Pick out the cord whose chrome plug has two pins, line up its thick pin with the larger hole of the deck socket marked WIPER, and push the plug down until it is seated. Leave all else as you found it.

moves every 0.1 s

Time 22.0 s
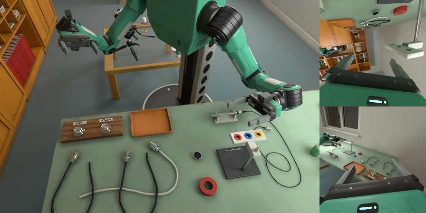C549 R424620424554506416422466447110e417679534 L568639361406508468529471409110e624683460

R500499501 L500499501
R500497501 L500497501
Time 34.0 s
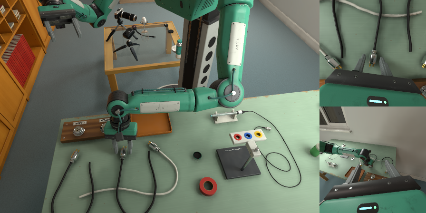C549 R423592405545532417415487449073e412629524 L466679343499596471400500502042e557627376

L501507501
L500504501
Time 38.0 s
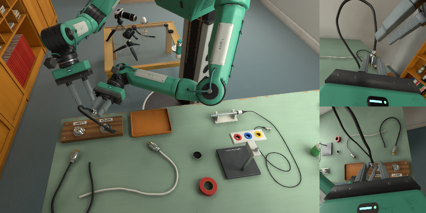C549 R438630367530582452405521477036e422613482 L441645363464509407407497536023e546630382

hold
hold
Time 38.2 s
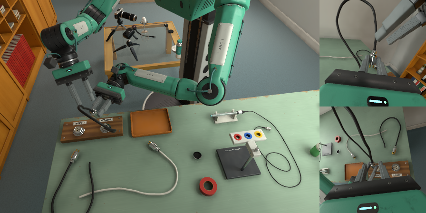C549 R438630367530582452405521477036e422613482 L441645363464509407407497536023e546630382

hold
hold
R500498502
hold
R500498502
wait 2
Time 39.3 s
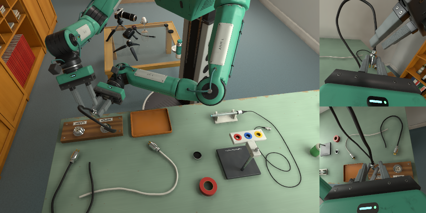C549 R440635365530582452405521477036e424614482 L441645363464509407407497536023e546630382

R506513495
R503507497
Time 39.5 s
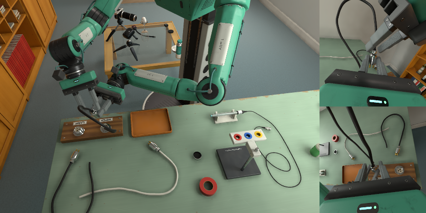C549 R442639363530582452405521477036e426615481 L441645363464509407407497536023e546630382

R501502499
hold
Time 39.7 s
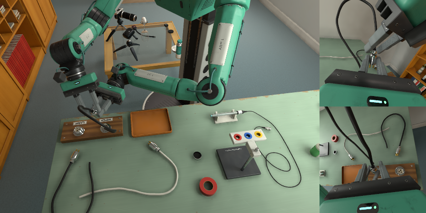C549 R442640363530582452405521477036e426615481 L441645363464509407407497536023e546630382

hold
R500499501500500500464
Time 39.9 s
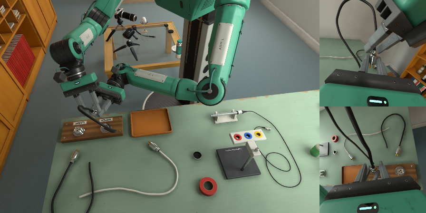C549 R442640363530582452405521477036e426615481 L441645363464509407407497536023e546630382

hold
hold
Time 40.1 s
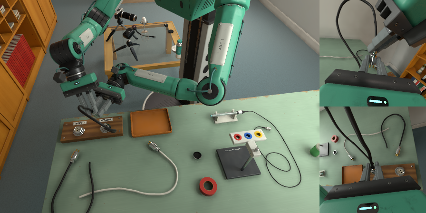C549 R442640363530582452405521477014e426615480 L441645363464509407407497536023e546630382

hold
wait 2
L500499500500500500523
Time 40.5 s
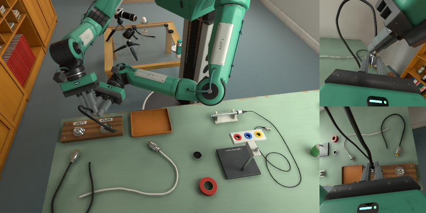C549 R442640363530582452405521477014e426615480 L441645363464509407407497536023e546630382

hold
hold
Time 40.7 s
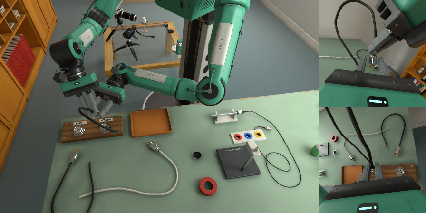C549 R442640363530583452405521477014e426615480 L441645363464509407407496536045e546630382

hold
L502498506
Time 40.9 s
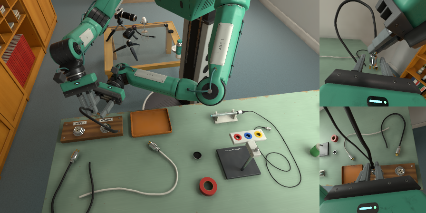C549 R442640363530583452405521477014e426615480 L441645363464509407407496536046e546630382

L506498515
L509498526500501500500
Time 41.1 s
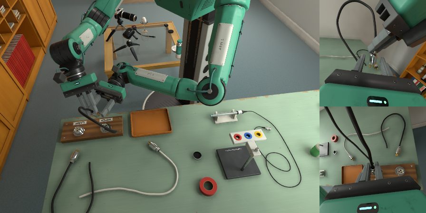C549 R442640363530583452405521477014e426615480 L442645366464509407407497536046e547631383

L512497536502502499500e503506506
R501499502499498500500 L513498543504505498500e505506505
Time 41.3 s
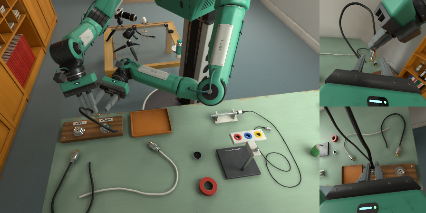C549 R442640363530583452405521477014e426615480 L445645373463510408407497537046e547633384

R501501503497495500500 L512500547507509496500e508506506
R502503504495491500500 L511501546508510495500e508506506
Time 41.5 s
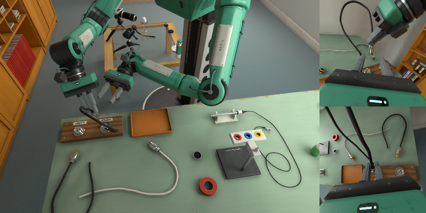C549 R442640363531582452406520473014e426615481 L447645384457516411410497543046e549634385

R503504504494487499500 L509501543507510496500e506506506
R503504505493485498500 L508502537506509497500e504505505
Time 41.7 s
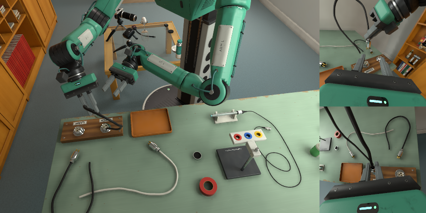C549 R443641364536579451409519464014e426616482 L449646393451523416413497550046e551635387

R503503505493485499500 L506501528505506498500
R504504505493485499500 L504500517503504498500
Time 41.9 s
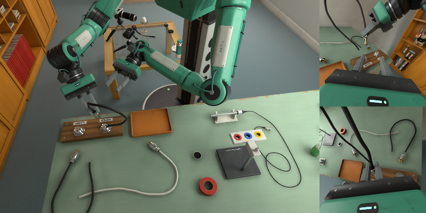C549 R443642364542576452414518452014e425617483 L451646399447527420416497554046e552636388

R504504505493485499500 L502499508
R503504505493485499500 L500499502500500500500
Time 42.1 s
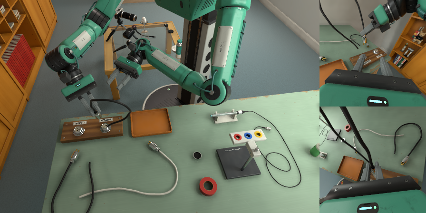C549 R444644365549574453420515442014e426617483 L451646401446529421417497556046e552637388

R503504505494485499500
R504505506493485499500
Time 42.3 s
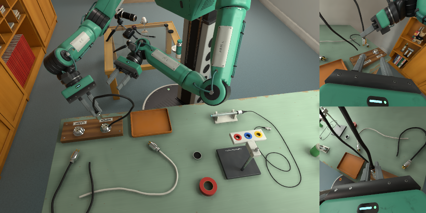C549 R444645366554571455428513432014e426617483 L451646401446529421417497555046e552637388

R504506507493484499500e506500495
R504508508494485499500
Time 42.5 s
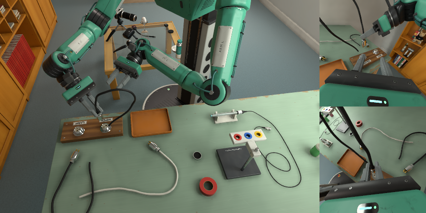C549 R445647367560568458436509423014e427617482 L451646401446528421417497555046e552637388

R504510507494486499500
R502511507494487499500
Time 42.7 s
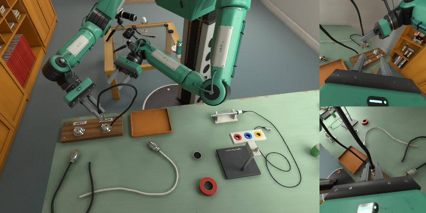C549 R446649369565566462445506417014e428617481 L451646401446528421417497555046e552637388

R502509507495489499500
R502507506497493500500
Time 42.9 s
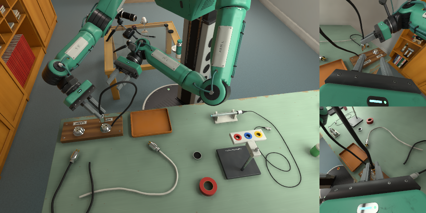C549 R446652370569564465453503412014e428617481 L451646401446528421417497555046e552637388

R502504504498496500500
R501502503499497500500
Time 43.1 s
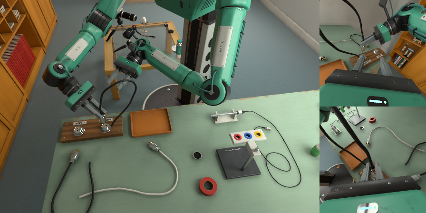C549 R447653371570564467456501410014e429617481 L451646401446528421417497555046e552637388

hold
hold
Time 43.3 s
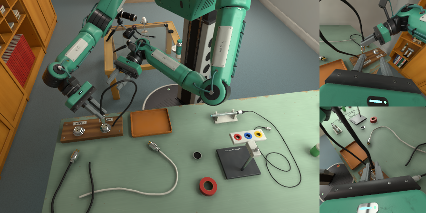C549 R447653371570564467457501410014e429617480 L451646401446528421417497555046e552637388

hold
hold
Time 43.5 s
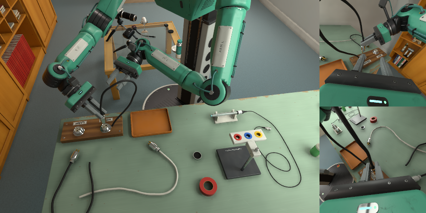C549 R447653371570564467457501410014e429617480 L451646401446528421417497555046e552637388

hold
R499503502499501498500
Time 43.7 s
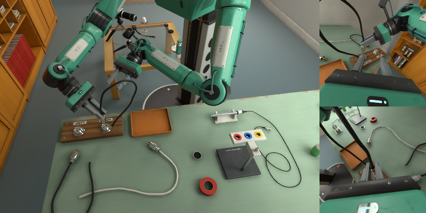C549 R447653371570563467457501410014e429617480 L451646401446528421417497555046e552637388

R498508503498502496500
R498511504498502496500
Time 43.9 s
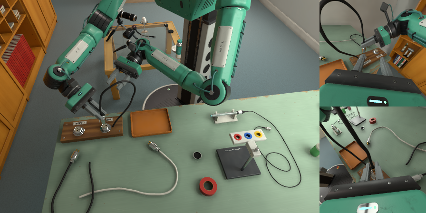C549 R446656371571561465455501411014e429618481 L451646401446528421417497555046e552637388

R498510503499502497500
R499509502
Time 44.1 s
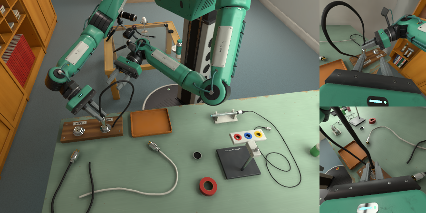C549 R445659372572559464454502411014e430619482 L451646401446528421417497555046e552637388

R501507501
R501505501
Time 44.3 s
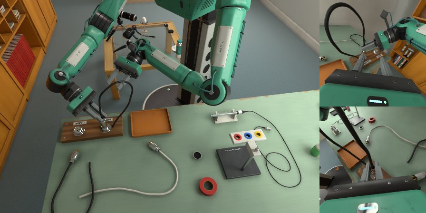C549 R446660371572559464454502411014e430620482 L451646401446528421417497555046e552637388

R500503502
R500503502
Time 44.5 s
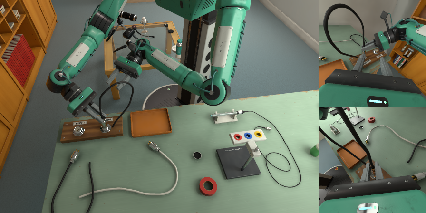C549 R446661371572559463454501411014e430620482 L451646401446528421417497555046e552637388

R500503502
hold
hold
